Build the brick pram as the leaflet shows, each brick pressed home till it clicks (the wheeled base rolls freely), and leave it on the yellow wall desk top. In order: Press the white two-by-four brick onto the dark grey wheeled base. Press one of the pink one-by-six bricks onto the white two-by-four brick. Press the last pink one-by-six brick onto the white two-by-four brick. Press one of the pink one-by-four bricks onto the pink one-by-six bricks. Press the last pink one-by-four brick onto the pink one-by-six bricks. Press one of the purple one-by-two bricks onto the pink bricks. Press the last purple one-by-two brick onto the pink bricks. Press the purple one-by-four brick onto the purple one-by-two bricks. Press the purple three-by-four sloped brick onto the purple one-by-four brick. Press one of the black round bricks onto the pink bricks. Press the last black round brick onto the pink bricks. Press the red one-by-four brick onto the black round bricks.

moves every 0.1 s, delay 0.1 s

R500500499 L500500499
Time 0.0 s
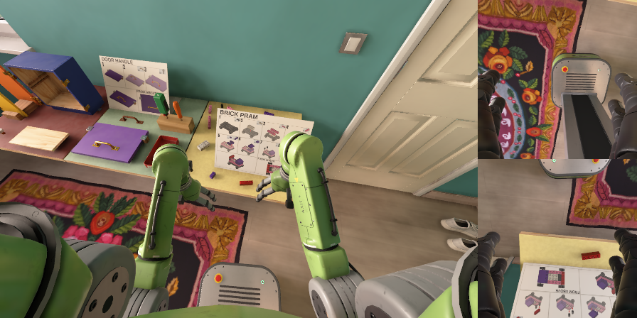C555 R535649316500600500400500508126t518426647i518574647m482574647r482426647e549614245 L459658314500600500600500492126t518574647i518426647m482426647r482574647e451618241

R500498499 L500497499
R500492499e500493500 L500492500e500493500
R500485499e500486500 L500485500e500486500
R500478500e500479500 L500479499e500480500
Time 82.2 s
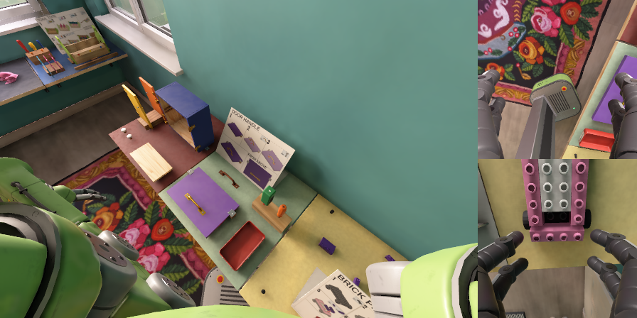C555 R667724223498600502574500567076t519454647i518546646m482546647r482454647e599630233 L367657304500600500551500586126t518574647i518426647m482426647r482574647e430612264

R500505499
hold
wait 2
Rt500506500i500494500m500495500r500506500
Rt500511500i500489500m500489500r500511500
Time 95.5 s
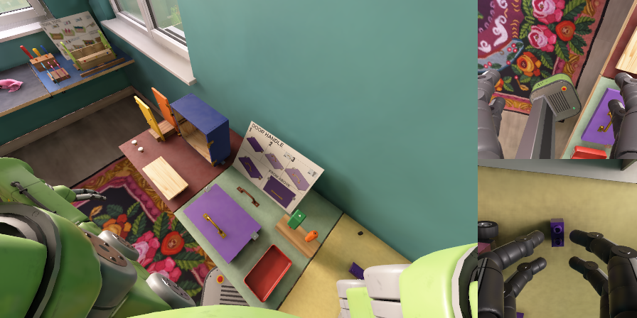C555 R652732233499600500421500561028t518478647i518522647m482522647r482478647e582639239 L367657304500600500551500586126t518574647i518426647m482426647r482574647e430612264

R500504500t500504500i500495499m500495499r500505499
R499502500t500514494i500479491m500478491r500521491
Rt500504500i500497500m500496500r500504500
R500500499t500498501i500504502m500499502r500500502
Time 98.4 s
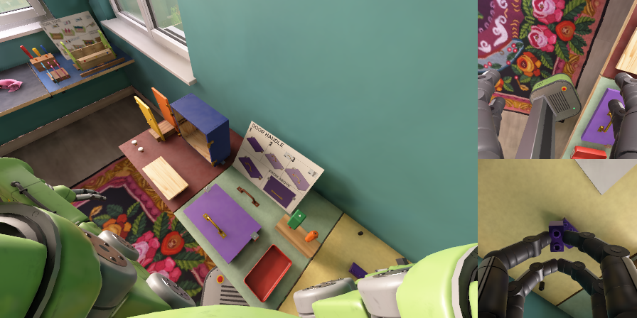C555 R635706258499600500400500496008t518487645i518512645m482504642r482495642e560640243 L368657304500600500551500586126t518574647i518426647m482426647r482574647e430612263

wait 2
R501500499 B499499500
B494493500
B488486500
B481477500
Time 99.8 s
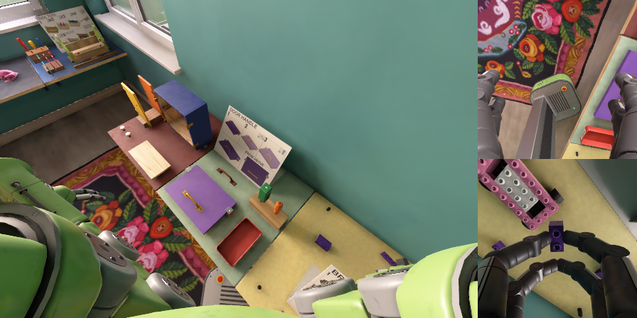C555 R635706258500600500400500496008t518487645i518512645m482504642r482495642e558640246 L368657304500600500551500586126t518574647i518426647m482426647r482574647e428612266

B454446500
B456448501
B459452501
B463456501
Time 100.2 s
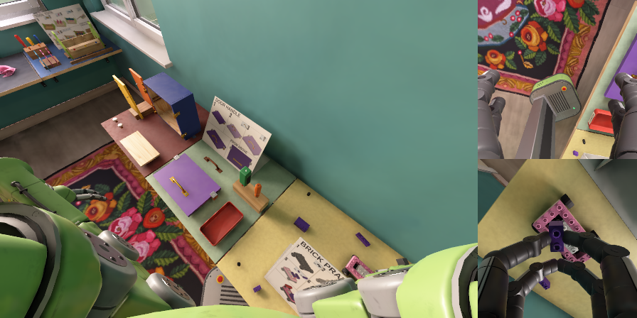C555 R635707258499600501400499496008t518487645i518512645m482504642r482495642e557640246 L367656304500600500551500586126t518574647i518426647m482426647r482574647e427612266

B467461500
B472468500
B478475500
B484482501
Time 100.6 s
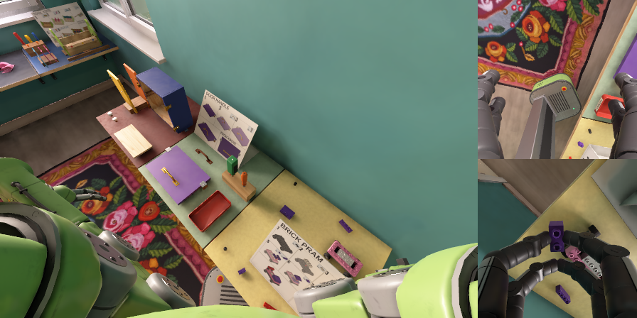C555 R634707258499600501400499496008t518487645i518512645m482504642r482495642e558640246 L367656304500600500551500586126t518574647i518426647m482426647r482574647e428612266

B492489501
R497499502499500499500
R498499502
hold
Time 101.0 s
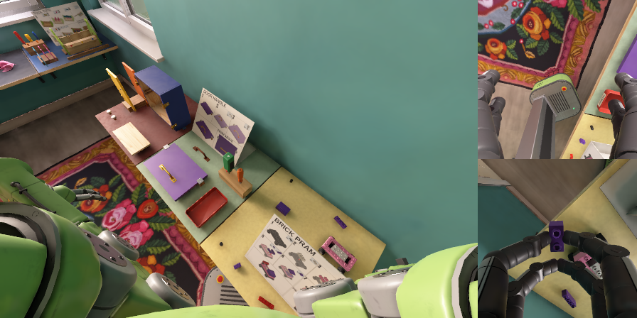C555 R634707258500600500400500496008t518487645i518512645m482504642r482495642e559640244 L367656304500600500551500586126t518574647i518426647m482426647r482574647e429612264

hold
hold
hold
hold
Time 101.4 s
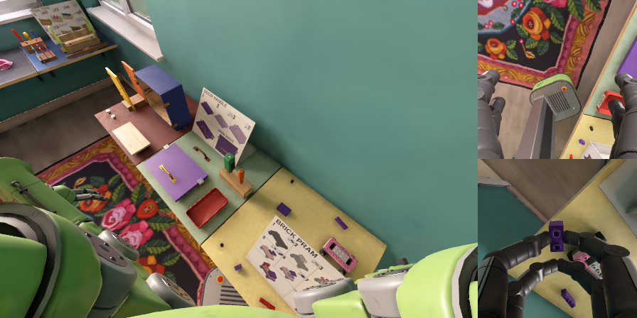C555 R635706258500600500400500496008t518487645i518512645m482504642r482495642e560640243 L368657304500600500551500586126t518574647i518426647m482426647r482574647e431612263

hold
hold
hold
R495501506500496500500
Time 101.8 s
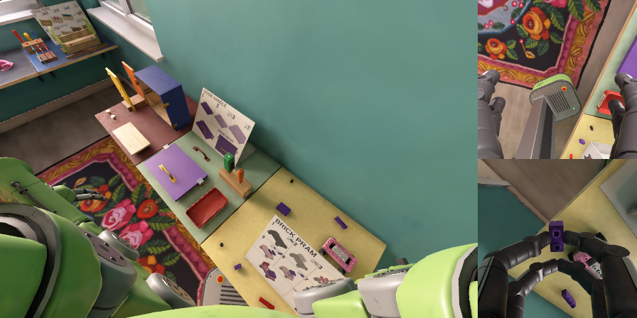C555 R635706258500600500400500496008t518487645i518512645m482504642r482495642e560640243 L368657304500600500551500586126t518574647i518426647m482426647r482574647e430612263

R489504512500491500500
R483506520500485500500
R479507526500481500500
R476507531501478500500
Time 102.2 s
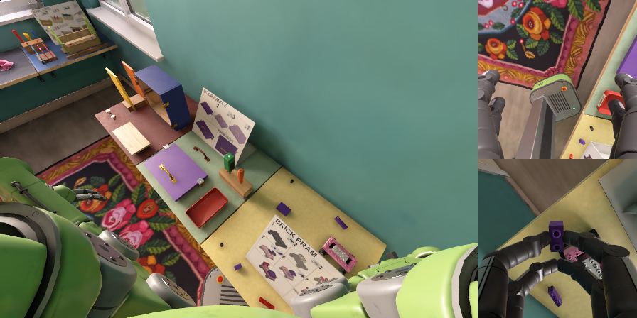C555 R630708264500600499402500481008t518487645i518512645m482504642r482495642e557640243 L368657304500600500551500586126t518574647i518426647m482426647r482574647e430612263

R474507532501477500500
R475507530501477500500
R478507528501478500500
R484512521501482501500
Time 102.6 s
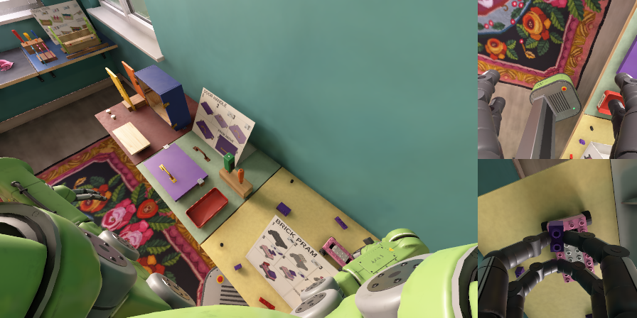C555 R620711277501600500413500450008t518487645i518512645m482504642r482495642e552640242 L368657304500600500551500586126t518574647i518426647m482426647r482574647e430612263

R490516513500486501500
R495515506500491500500
R498511503501495500500
R500506500501498500500t501530482i499460473m500466475r500534476
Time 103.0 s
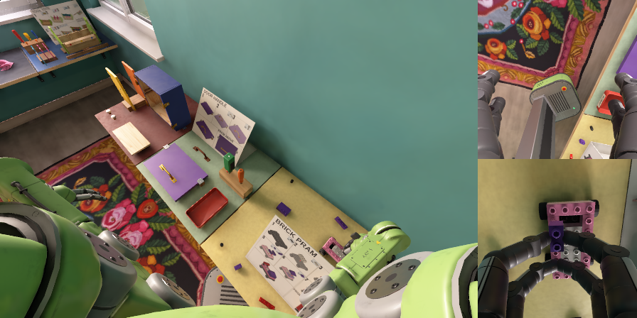C555 R616717283500600499424499435008t518487645i518512645m482504642r482495642e552641243 L368657304500600500551500586126t518574647i518426647m482426647r482574647e430612263

Ri499460473
Ri499460473
R500500499t500529482i499460473
Ri499460474m500467476r500533476
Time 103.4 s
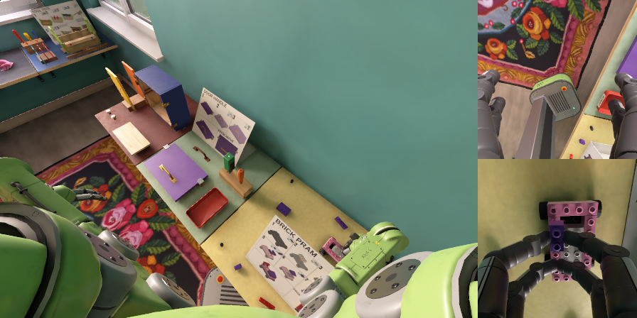C555 R616718283500600500424500435008t519488645i518512645m482504642r482495642e552641243 L368657304500600500551500586126t518574647i518426647m482426647r482574647e430612263

R501502499501499500500t500529483i499461474
R502503500
R502503500500499500500
R502502499
hold
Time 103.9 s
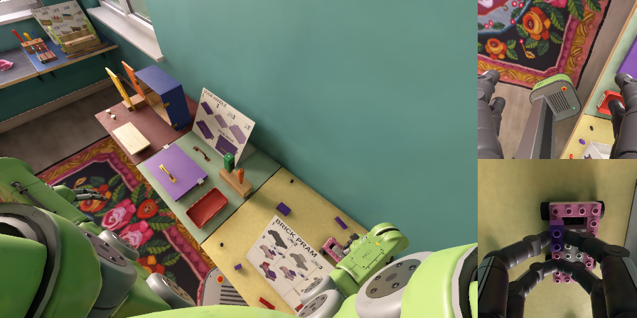C555 R617719283500600500425500434008t519488645i518512645m482504643r482495642e552642243 L368657304500600500551500586126t518574647i518426647m482426647r482574647e430612263

hold
Rt499528483i499461474r500532477
hold
hold
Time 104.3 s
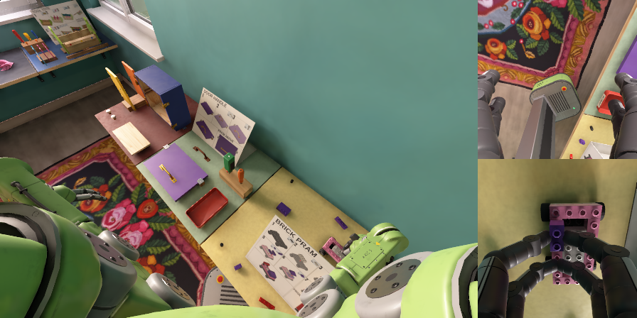C555 R617719283500600500425500433008t519488645i518512645m482504642r482495642e553642243 L368657304500600500551500586126t518574647i518426647m482426647r482574647e430612263

R501501500
R501502500
R500502500500499500500
hold
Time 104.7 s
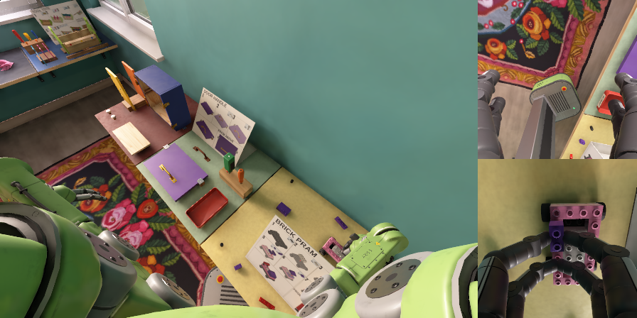C555 R617720283500600500425500434008t518488645i518512645m482504642r482495642e553642243 L368657304500600500551500586126t518574647i518426647m482426647r482574647e430612263

hold
R500501499
R501502499
R501502499
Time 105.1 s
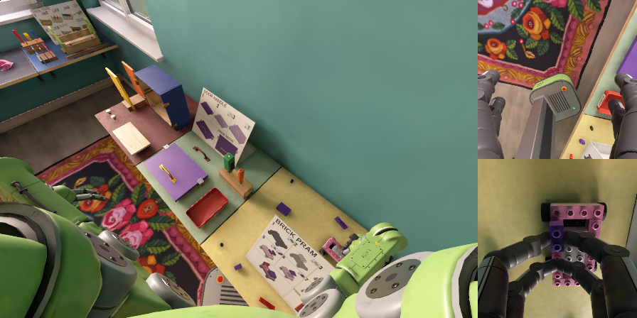C555 R617720283500600500426500433008t518488645i518512645m482504642r482495642e553642243 L368657304500600500551500586126t518574647i518426647m482426647r482574647e430612263

R500502499
R499503499
R499504499501500501500
R499505499
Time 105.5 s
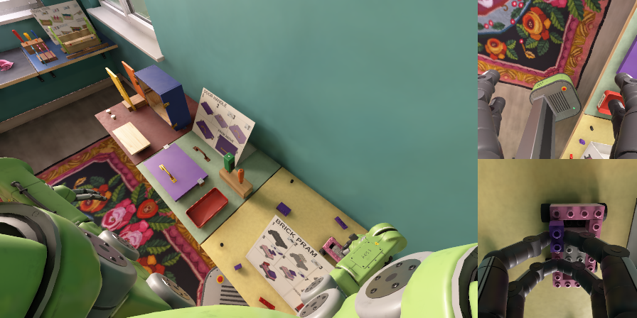C555 R617721283500600500426500433008t518488645i518512645m482504642r482495642e553642243 L368657304500600500551500586126t518574647i518426647m482426647r482574647e431612263

Rt501529483i499460474r500533476
hold
hold
hold
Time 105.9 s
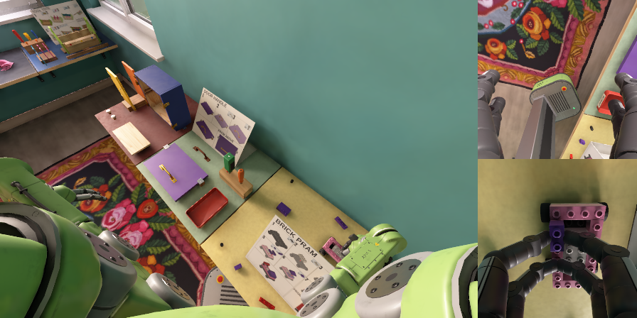C555 R617721283500600501426500433008t519488645i518512645m482504643r482495642e553642243 L368657304500600500551500586126t518574647i518426647m482426647r482574647e431612263

R500500499t500518491i499474486m500478487r500522487
R501499499500500500500t500503499i500495499m500496499r500504499
R501499500t500499500i500501500m500501500r500499500
Rt500499500i500501500
Rt500498499i500501499m500501499r500499499
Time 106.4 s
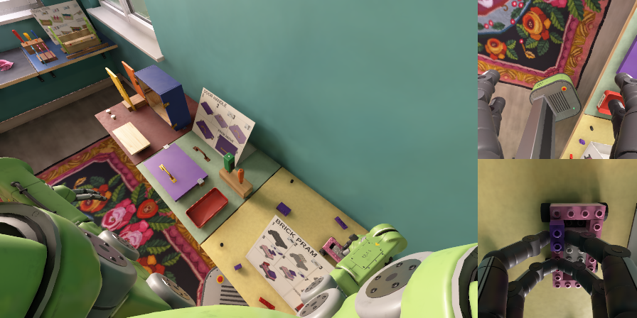C555 R617721283500600500426500433012t519486645i518514646m482506644r482493644e553642243 L368657304500600500551500586126t518574647i518426647m482426647r482574647e430612263

R500499499t500498500i500501500m500501500r500498500
R500496499t500497500i500502500m500502500r500498500
R500492499t500499500
R501486499t500499500i500502500m500507501r500494501
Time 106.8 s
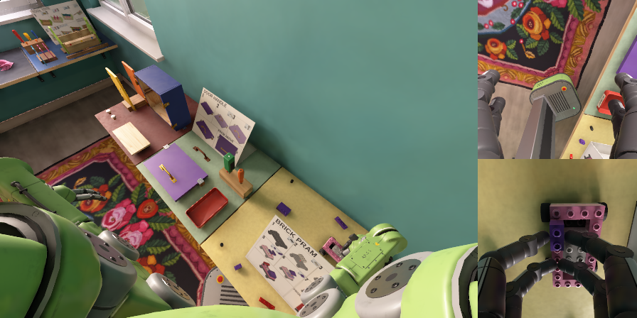C555 R617721283500600501426500433016t519484645i518516645m482508643r482491643e553642243 L368657304500600500551500586126t518574647i518426647m482426647r482574647e430612263

R499482501500499500500t500497501i500503500m500510502r500490502
R491484510500493500500t500496502i500504501m500511503r500490503
R482489522500486500500t500496501r500492502
R473497533499483501500m500505501
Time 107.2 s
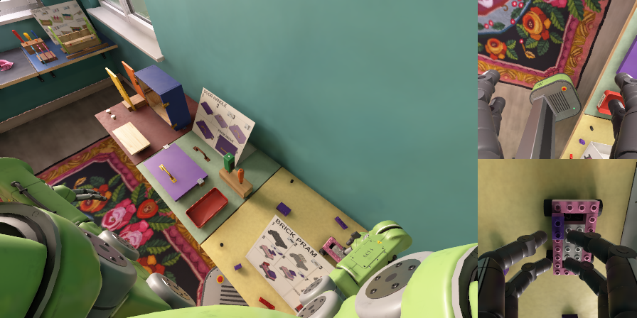C555 R616714285500600501428501430023t519481646i518519646m482517645r482483645e552641242 L368657304500600500551500586126t518574647i518426647m482426647r482574647e430612263

R466503540500483501500
R462507542500484500500i500501500
R460508541501486500500
R459509540501487501500
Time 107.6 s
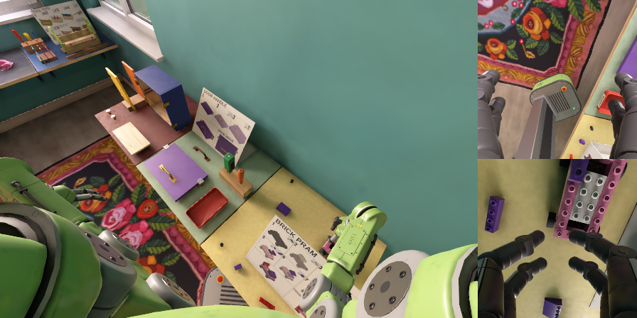C555 R603715300501600499447500415026t519478646i518521646m482522646r482479646e552641243 L368657304500600500551500586126t518574647i518426647m482426647r482574647e430612263

R458509539501487501500
R456509538501487501500
R454509536501487501500
R451508533501488501500
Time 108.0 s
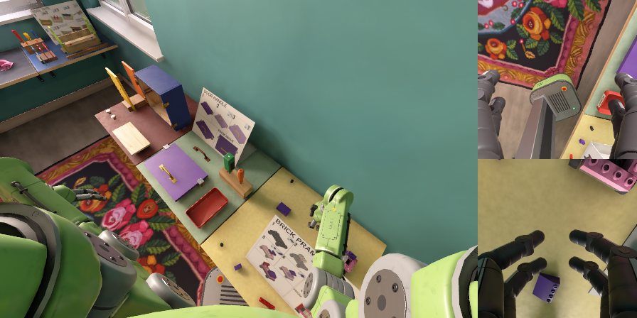C555 R585718317501600499464500407027t519478646i518522646m482522646r482479646e553641248 L368657304500600500551500586126t518574647i518426647m482426647r482574647e430612263

R449507529501488501500
R446506524501488501500
R444504518501488501500
R442502512501489501500
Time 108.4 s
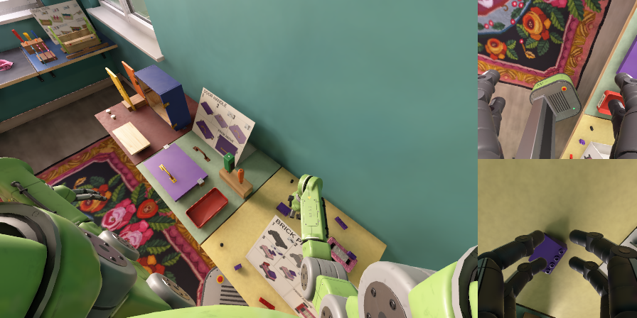C555 R564722329501600499481500402027t519478646i518522646m482522646r482479646e552641255 L368657304500600500551500586126t518574647i518426647m482426647r482574647e430612263

R441501506501490501500
R441500498500490501500
R442499491500491502500
R443498484500492502500
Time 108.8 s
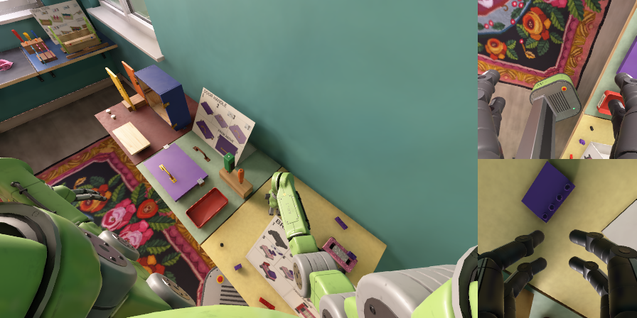C555 R540722333501600500497500400027t519478646i518522646m482522646r482479646e548641258 L368657304500600500551500586126t518574647i518426647m482426647r482574647e431612263

R445498477500493501500
R449498471500493501500
R453499464500494501500
R458499457500495501500
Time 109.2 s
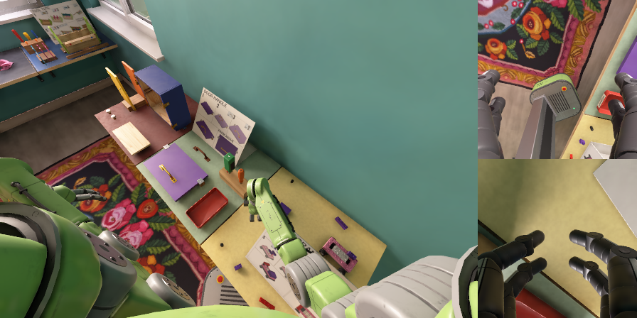C555 R517721325501600500508500400027t519478646i518522646m482522646r482479646e545642255 L368657304500600500551500586126t518574647i518426647m482426647r482574647e431612263

R464500452500496501500
R471501447500496502500
R478501444499496502500
R484500441499496501500
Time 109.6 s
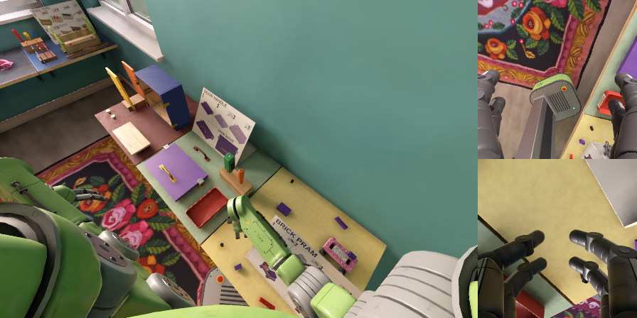C555 R501721306501600501515501401027t519478646i518522646m482522646r482479646e547643246 L368657304500600500551500586126t518574647i518426647m482426647r482574647e431612263

R489499441499495501500
R493498443499493501500
R497497447499491501500
R500498456499491501500
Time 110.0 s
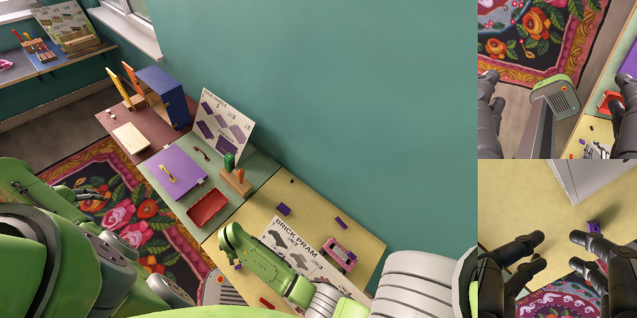C555 R495721283500600501522501403027t519478646i518522646m482522646r482479646e556642238 L368657304500600500551500586126t518574647i518426647m482426647r482574647e431612263

R502501465499491500500
R502505477499492500500
R501506487499494501500
R501505494499497501500
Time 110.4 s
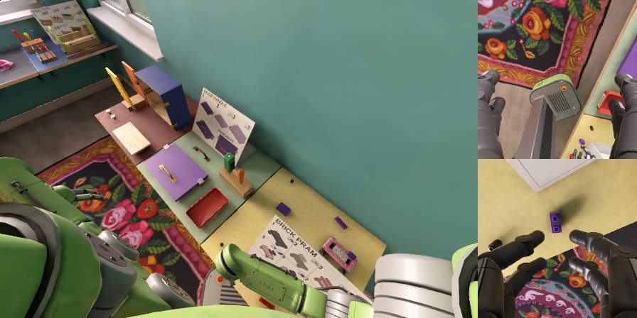C555 R495721268500600501535501406027t519478646i518522646m482522646r482479646e563642236 L368657304500600500551500586126t518574647i518426647m482426647r482574647e431612264

R501502498499499500500
hold
hold
hold
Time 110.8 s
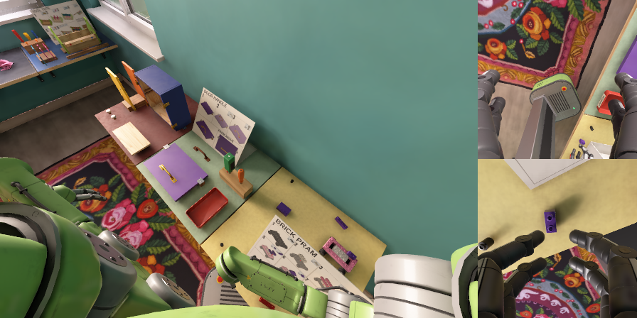C555 R495722267500600500538500407027t519478646i518522646m482522646r482479646e563642236 L368657304500600500551500586126t518574647i518426647m482426647r482574647e431612263

hold
hold
R502499499
hold
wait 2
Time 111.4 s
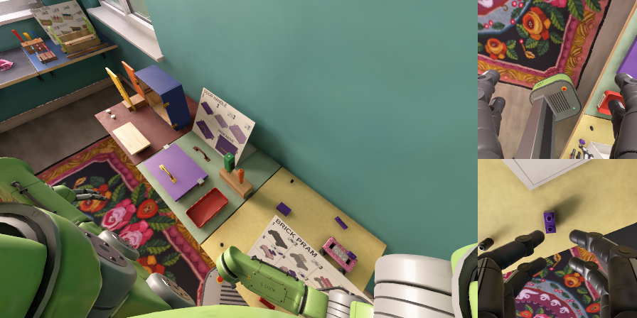C555 R495722267500600500537500407027t519478646i518522646m482522646r482479646e563642236 L368657304500600500551500586126t518574647i518426647m482426647r482574647e431612263

R501506503500499500500
R501513506500498500500
R501518506500497501500
R501519505
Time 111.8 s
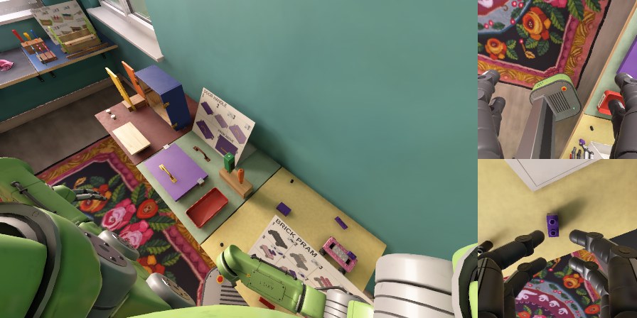C555 R495726268500600500539500408027t519478646i518522646m482522646r482479646e562642236 L368657304500600500551500586126t518574647i518426647m482426647r482574647e431612263

R501518502
R500514500t499502500i500498500m500498500r500502500
R501509499t499507500i500492500m500492500r500507500
R501505499t500504500i500497500m500497500r500502500
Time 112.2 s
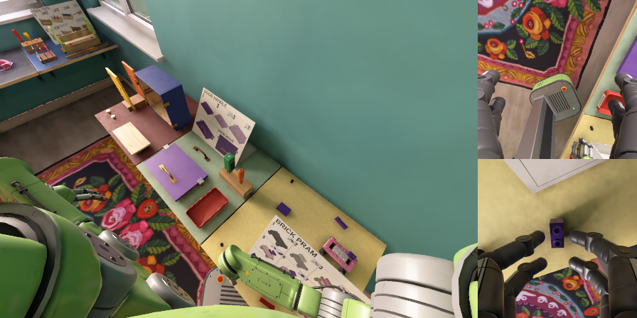C555 R495733269500600500540500408025t518480646i518521646m482521646r482480646e560643237 L368657304500600500551500586126t518574647i518426647m482426647r482574647e431612263

R501502500t500509497i500486495m500486495r500513495
Rt500501500i500498500m500498500r500501500
Rt500500501m500498501r500502501
Rt500497501i500503501m500500502
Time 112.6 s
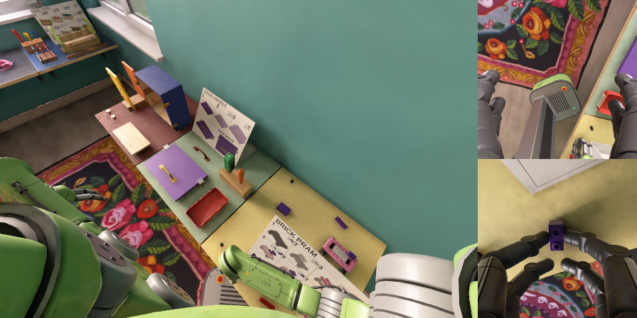C555 R495734269499600500540500408014t518485646i518515646m482512645r482487645e560643237 L368657304500600500551500586126t518574647i518426647m482426647r482574647e431612263

Rm500498501r500502501
Rt500507498i500490497m500491497r500508497
Rt500522490i500471485m500474485r500527485
Rt500500501i500501501m500501501r500500501
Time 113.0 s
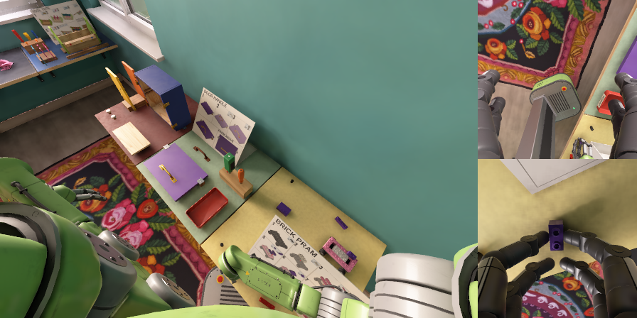C555 R495734269499600500540500408011t518486646i518513646m482507645r482491644e560643237 L368657304500600500551500586126t518574647i518426647m482426647r482574647e431612263

R501496499t500511495i500484493m500488495r500512495
R501492499t500523487i500468481m500472482r500527483
R500485500t500529482i500460472m500464473r500535474
R499479502t500526485i500463476m500468477r500532478
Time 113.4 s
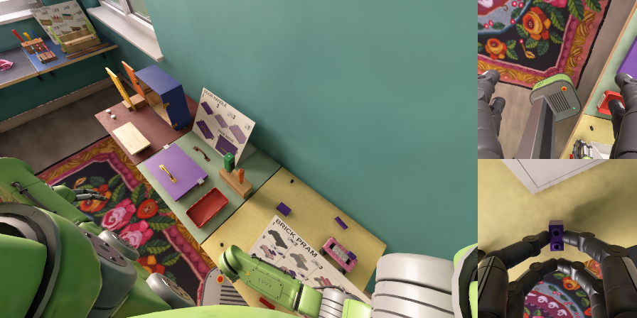C555 R495731269499600500540500409009t518487645i518512645m482504644r482494643e560643236 L368657304500600500551500586126t518574647i518426647m482426647r482574647e431612263

R497476513500503500500t500525486i500463477
R494477527500506499500m500469478r500531479
R496480543500508499500
R502484554500509500500
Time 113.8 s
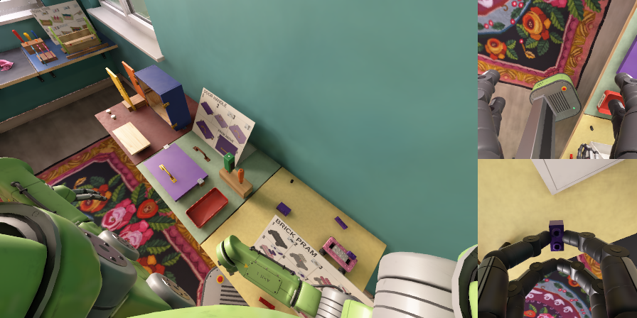C555 R493722277499600500535500406009t518487645i518512645m482504643r482495643e558642237 L368657304500600500551500586126t518574647i518426647m482426647r482574647e430612264

R513488557500509500500
R524490555501509499500
R534491550501509499500
R541491545501509499500
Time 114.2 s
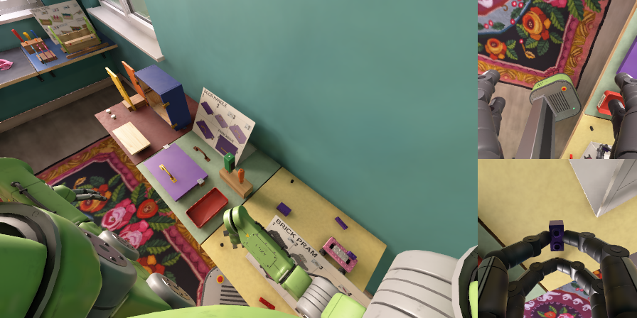C555 R500717300499600499523500403009t518487645i518512645m482504643r482495643e551642241 L368657304500600500551500586126t518574647i518426647m482426647r482574647e431612263

R548492540501509499500
R550492536501509499500
R552493532501508499500
R554493531501508499500
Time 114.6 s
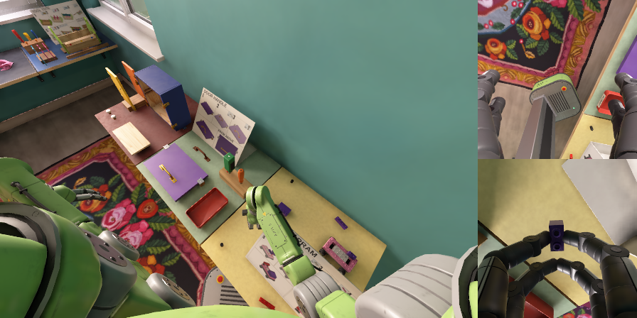C555 R519714316499600500510500401009t518487645i518512645m482504643r482495643e549642245 L368657304500600500551500586126t518574647i518426647m482426647r482574647e431612263

R556493528501508499500t500524487i500464478m500470479r500530480
R557493526501508499500
R558493524500508499500
R560493522500508499500
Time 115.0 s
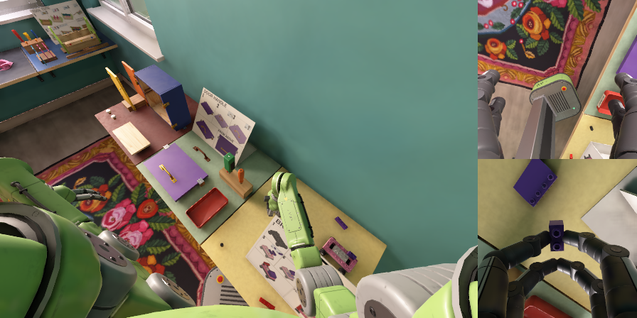C555 R542711328499600500499500400009t518487645i518512645m482504643r482495643e549641250 L368657304500600500551500586126t518574647i518426647m482426647r482574647e431612263

R561493520500508499500
R561494517501508499500
R562494514501508499500
R564495511500508498500
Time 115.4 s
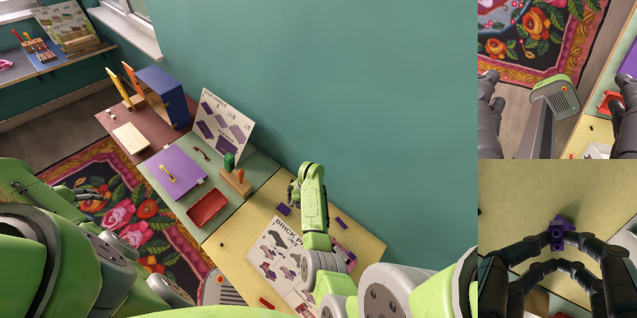C555 R567708336498600500487500401009t518487645i518512645m482504643r482495643e553639259 L368657304500600500551500586126t518574647i518426647m482426647r482574647e431612263

R565495505500508498500
R564495498500509499500
R560497485500510499500
R556498473500511499500
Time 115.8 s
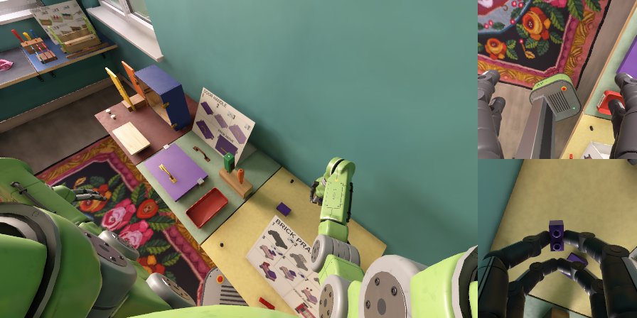C555 R593706337499600500475500403009t518487645i518512645m482504643r482495643e561637266 L368657304500600500551500586126t518574647i518426647m482426647r482574647e430612263

R544500458500512499500
R533501447500513499500
R520503439500514499500
R510503437500514499500
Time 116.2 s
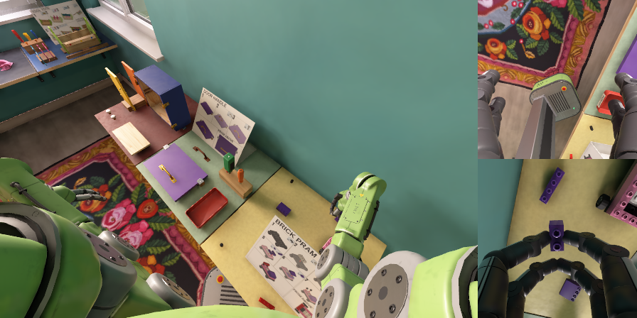C555 R610706319499600501458500409009t518487645i518512645m482504643r482495643e564638259 L367657304500600500551500586126t518574647i518426647m482426647r482574647e430612263

R502505436499514500500
R497508436499514500500
R494511439499514500500
R492513444499514500500
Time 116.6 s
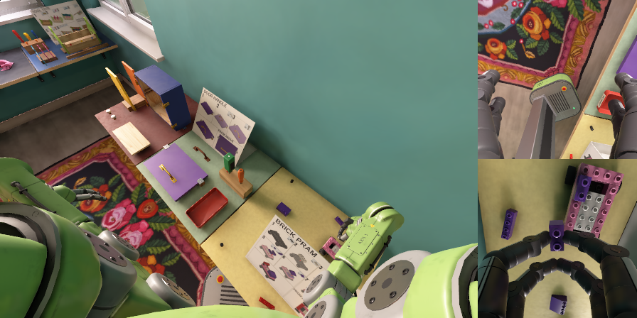C555 R611709293500600501441501419009t518487645i518512645m482504643r482495643e554640245 L368657304500600500551500586126t518574647i518426647m482426647r482574647e430612263

R493516455499513500500
R494518467499511500500
R496517481499508500500
R499514490499506499500
